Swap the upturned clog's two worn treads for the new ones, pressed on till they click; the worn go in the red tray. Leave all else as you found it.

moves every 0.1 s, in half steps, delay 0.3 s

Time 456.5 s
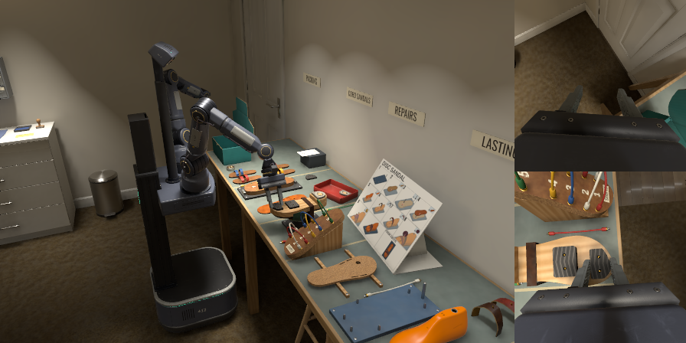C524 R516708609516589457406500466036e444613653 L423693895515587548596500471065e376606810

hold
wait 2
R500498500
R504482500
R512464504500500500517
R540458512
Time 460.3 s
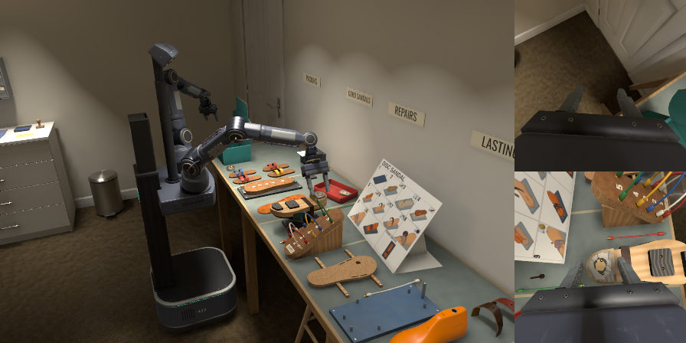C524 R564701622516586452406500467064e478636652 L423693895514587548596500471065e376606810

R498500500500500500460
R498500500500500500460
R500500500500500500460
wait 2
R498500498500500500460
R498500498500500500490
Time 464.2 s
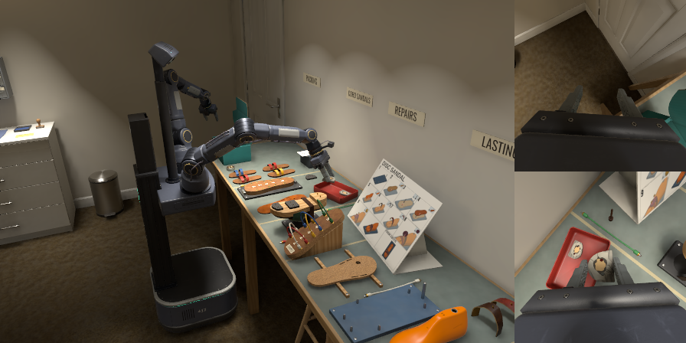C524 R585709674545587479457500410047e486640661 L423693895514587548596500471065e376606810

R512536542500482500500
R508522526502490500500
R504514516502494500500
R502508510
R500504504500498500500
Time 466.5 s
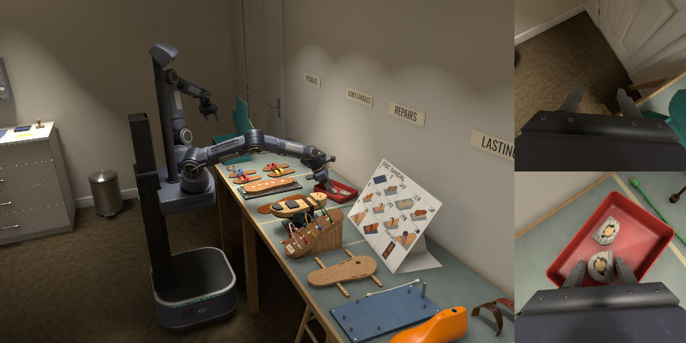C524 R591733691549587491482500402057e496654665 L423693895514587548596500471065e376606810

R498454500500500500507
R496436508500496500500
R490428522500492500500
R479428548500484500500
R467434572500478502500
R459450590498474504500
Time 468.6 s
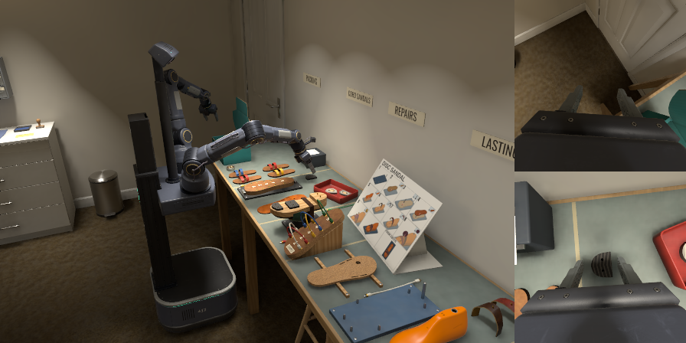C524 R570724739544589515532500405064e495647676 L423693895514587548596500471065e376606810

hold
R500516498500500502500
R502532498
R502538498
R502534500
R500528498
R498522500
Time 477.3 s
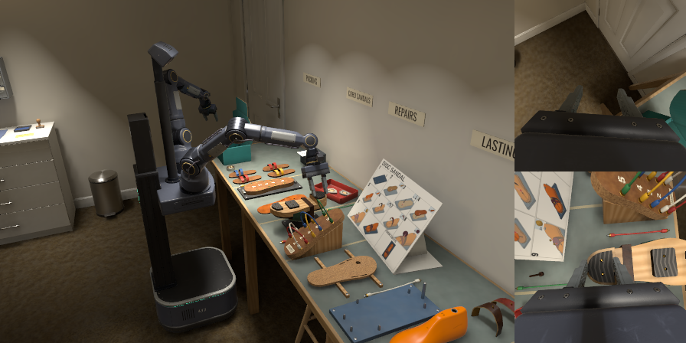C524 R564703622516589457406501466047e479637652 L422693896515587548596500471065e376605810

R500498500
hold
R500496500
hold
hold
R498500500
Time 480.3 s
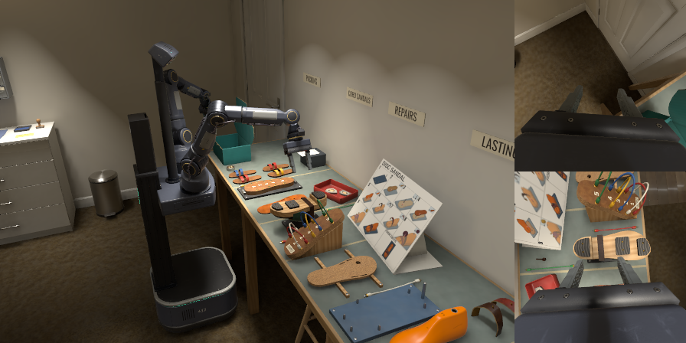C524 R546678631516589457406500466064e459618655 L423693895514587548596500471065e376606810

hold
hold
hold
hold
hold
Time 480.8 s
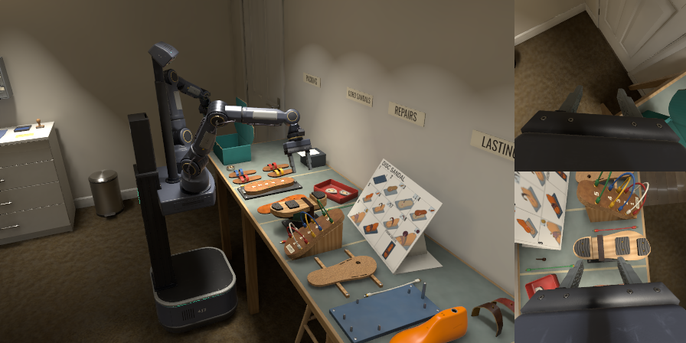C524 R546678631516589457406500466064e459618655 L423693895514587548596500471065e376606810

done
